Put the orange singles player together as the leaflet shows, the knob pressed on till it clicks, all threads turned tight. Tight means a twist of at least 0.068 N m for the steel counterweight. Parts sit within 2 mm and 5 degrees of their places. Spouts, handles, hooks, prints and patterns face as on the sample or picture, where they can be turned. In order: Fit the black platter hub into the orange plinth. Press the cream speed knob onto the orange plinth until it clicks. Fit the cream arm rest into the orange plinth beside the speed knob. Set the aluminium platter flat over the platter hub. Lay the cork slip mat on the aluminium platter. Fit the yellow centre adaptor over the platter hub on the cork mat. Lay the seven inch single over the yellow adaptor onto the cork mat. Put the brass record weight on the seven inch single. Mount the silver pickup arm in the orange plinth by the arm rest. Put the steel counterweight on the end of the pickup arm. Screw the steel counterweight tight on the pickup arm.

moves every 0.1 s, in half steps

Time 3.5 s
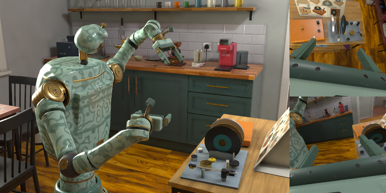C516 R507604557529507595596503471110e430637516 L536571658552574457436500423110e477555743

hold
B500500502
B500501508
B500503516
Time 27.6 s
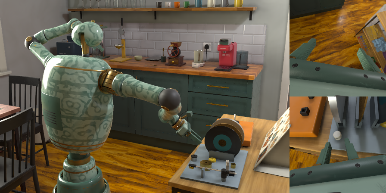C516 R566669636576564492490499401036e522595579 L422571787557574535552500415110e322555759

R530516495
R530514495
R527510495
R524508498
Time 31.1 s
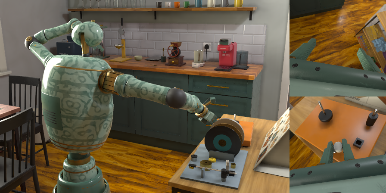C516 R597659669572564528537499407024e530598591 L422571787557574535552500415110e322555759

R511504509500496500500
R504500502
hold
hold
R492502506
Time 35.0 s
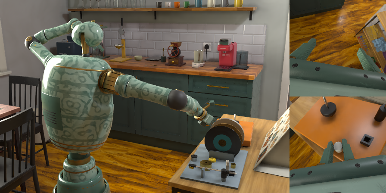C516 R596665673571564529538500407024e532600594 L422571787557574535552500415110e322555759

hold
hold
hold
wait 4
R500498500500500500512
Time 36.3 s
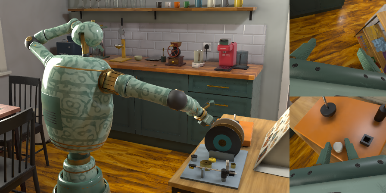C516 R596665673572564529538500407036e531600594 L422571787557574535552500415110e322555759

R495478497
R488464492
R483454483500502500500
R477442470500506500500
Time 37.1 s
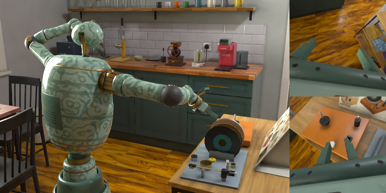C516 R587642659574563523529500404036e523591579 L422571787557574535552500415110e322555759

R466444414500516500500
R468452407500518500500
R468458401500518500500e431474443
R471468398498520501500e426478444
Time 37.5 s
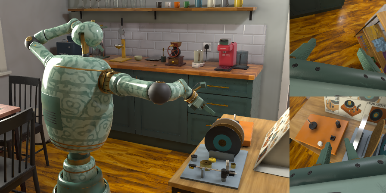C516 R580631639577563513517500402036e509584566 L422571787558574535552500415110e322555759

R476476394498520501500e422478448
R479484389500520500500e418476457
R482492389500522500497e419478464
R486500391500522500500e426484471
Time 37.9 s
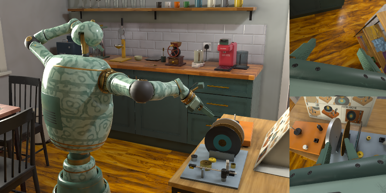C516 R575628615577563501502499400032e492579556 L422571787558574535552500415110e322555759

R490506390500520500500e428488477
R496516390500520500500e442490484
R500528395498518501500e453498488
R506540403498514501500e467504492
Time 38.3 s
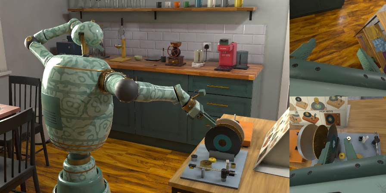C516 R575631591577563490487499401033e478577552 L422571787558574535552500415110e322555759

R510550407500512500500e479510494
R513560413500508500500e489518496
R515566425500506500500e496524495
R515564437e507526499
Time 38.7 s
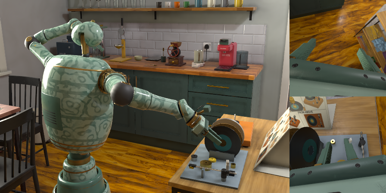C516 R577644572576563485481499402033e475581551 L422571787558574535552500415110e322555759

R512556453e507524499
R508542469
R506524482
R502510493
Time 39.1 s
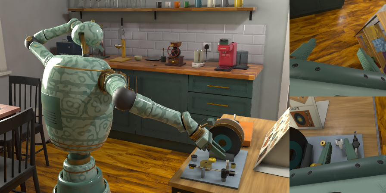C516 R580654565576563484481499402033e477585551 L422571787558574535552500415110e322555759

hold
hold
R500500500
R509506498
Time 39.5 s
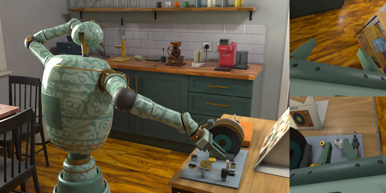C516 R580654565576563484481499402033e477586551 L422571787558574535552500415110e322555759

R516514497
R525524495
R529530494500498500500
R522532495
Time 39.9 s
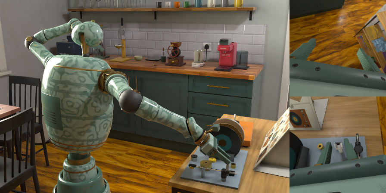C516 R586660564576564485481499402033e483588552 L422571787557574535552500415110e322555759

R513528497
R504522499
R503514500
hold
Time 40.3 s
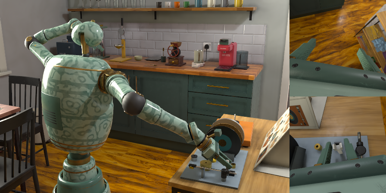C516 R587664563576563485482499402033e486591553 L422571787558574535552500415110e322555759

hold
R499500498500500500467
Re493506498
hold
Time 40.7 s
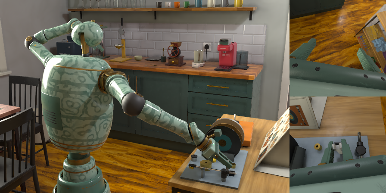C516 R587664563576563485482499402020e486592553 L422571787558574535552500415110e322555759

hold
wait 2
R500494500
R500488500
R500476500
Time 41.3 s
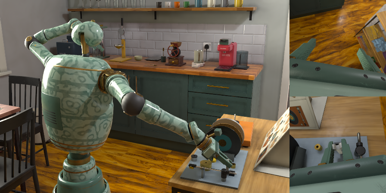C516 R587663563576564485481499402020e485591553 L422571787557574535552500415110e322555759

R501462502
R507448505500502500500
R515434508e501468502
R526422518e510468505
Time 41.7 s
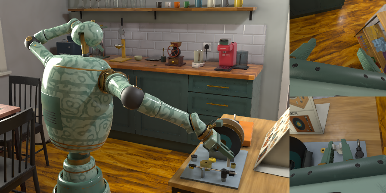C516 R589653564575564484481499402020e485584553 L422571787557574535552500415110e322555759

R532414525499502498500e518468509
R535414538499504498500e525476511
R539416549500504500500e533486514
R541422560e541496518
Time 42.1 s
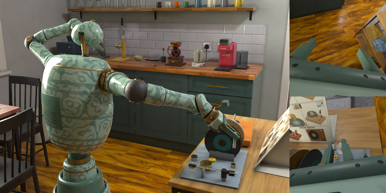C516 R596634572575564482478499402020e490579555 L422571787557574536552500415110e322555759

R540430568500502500500
R538438575499504498500
R536448582
R533458588500504500500
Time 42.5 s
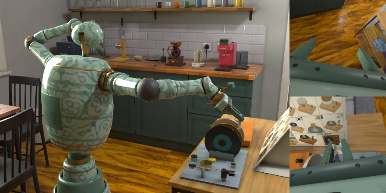C516 R605620589575564481476498403020e502580561 L422571787557574536552500415110e322555759

R528466592502504499500
R525478597502504499500
R520488601500504500500
R513502599499504498500
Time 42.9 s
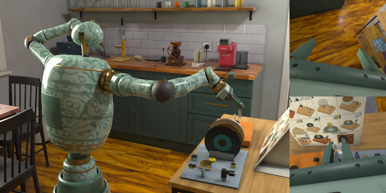C516 R610615611574564479473499404020e517585572 L422571787557574536552500415110e322555759

R505516598499504498500
R498532596500504500500
R493546590500504500500
R489560583500504500500e535524557
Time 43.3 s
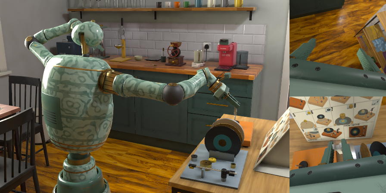C516 R610622632573564476470499405020e527592585 L422571787557574535552500415110e322555759

R485570575500504500500
R483574567
R481582561500502500500
R484576553
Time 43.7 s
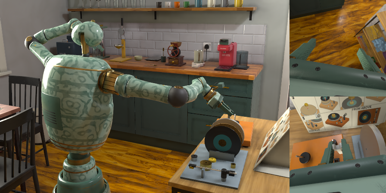C516 R606639647573563474468499405020e533598597 L422571787557574535552500415110e322555759

R488564542500502500500
R489546528
R493526516
R496512508
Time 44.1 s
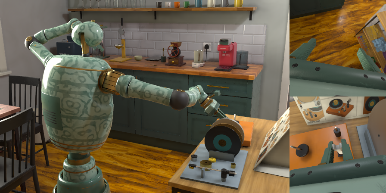C516 R604650654573563473467499406020e534603603 L422571787557574535552500415110e322555759

hold
hold
hold
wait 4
R502498499502502499500
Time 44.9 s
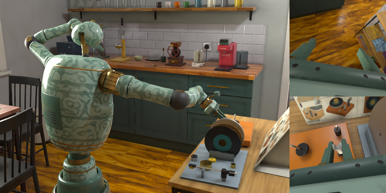C516 R604650654573563474467499406020e534603603 L422571787557574535552500415110e322555759

R503502497
R502508499
R502510499502500499500
R500510500
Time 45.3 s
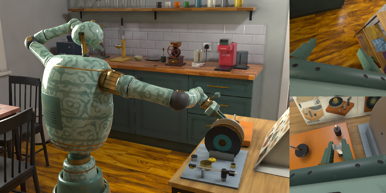C516 R605652654573563474466500406020e534604603 L422571787557574535552500415110e322555759

R499510498
R499510498
R500510500
R500510500
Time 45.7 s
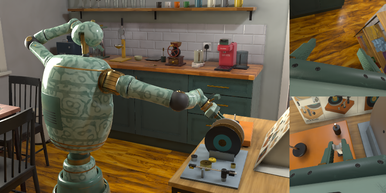C516 R605654654573563474466500406020e534604604 L422571787557574535552500415110e322555759

R499510498
R499510498
R500510500
R500510500
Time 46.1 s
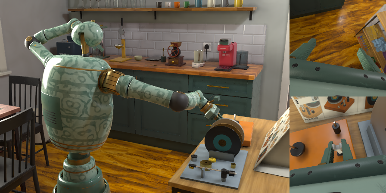C516 R605656654573563474466500406020e534605604 L422571787558574535552500415110e322555759

hold
hold
R500500500500500500512
hold
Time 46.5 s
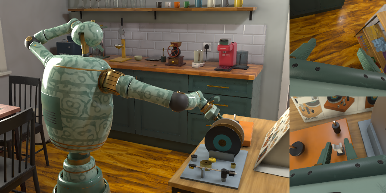C516 R605657654573563474466500406032e534606604 L422571787557574535552500415110e322555759

hold
R499494498
R496488498
R492476499
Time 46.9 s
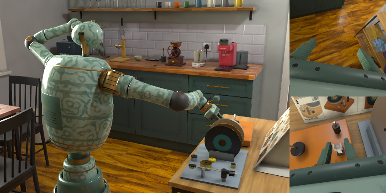C516 R604655654573563474466500406032e534605604 L422571787557574535552500415110e322555759

R486462499499500498500
R475448492496502493500
R464438483494502484500
R458432470493502482500
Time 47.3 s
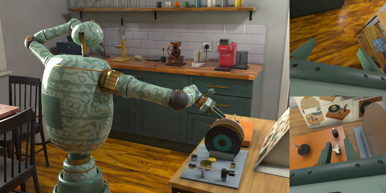C516 R598643652578556471465500406032e533602599 L422571787557574535552500415110e322555759

R454432458491504484503
R455438447
R460450437501504504500
R469468432506504516500
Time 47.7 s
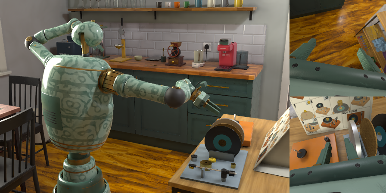C516 R589631640578554469463500407035e529596588 L422571787558574535552500415110e322555759

R479488432508504522500
R485500442507502520500
R490504461506500516500
R496504480
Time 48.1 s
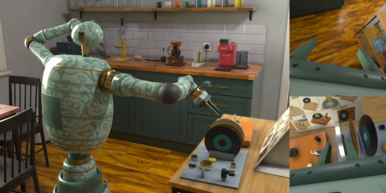C516 R586631629570566471463499407035e522589577 L422571787558574535552500415110e322555759

R498502491
hold
hold
R500500500
R504508499
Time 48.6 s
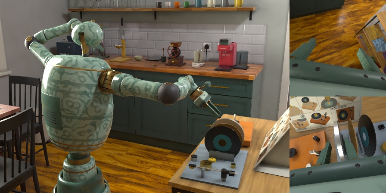C516 R586632628570566471463499407035e521588577 L422571787558574535552500415110e322555759

R509518495
R515528493
R521534490
R524536488
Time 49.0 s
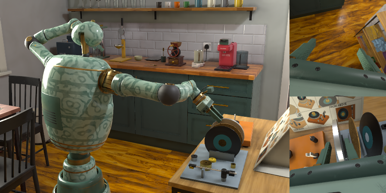C516 R590638627570566471462499407035e521589577 L422571787557574535552500415110e322555759

R525532489501500502500
R519524492
R510516494500500500500
R505508496
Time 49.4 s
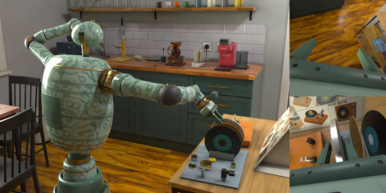C516 R594643625569566471462499407035e522590578 L422571787558574535552500415110e322555759

hold
hold
R500498500500500500465
hold
hold
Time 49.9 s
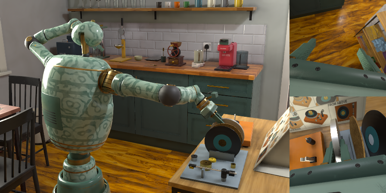C516 R594643625569566471462499407013e522590578 L422571787557574535552500415110e322555759

hold
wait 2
R500492500
R500484500
R499466498
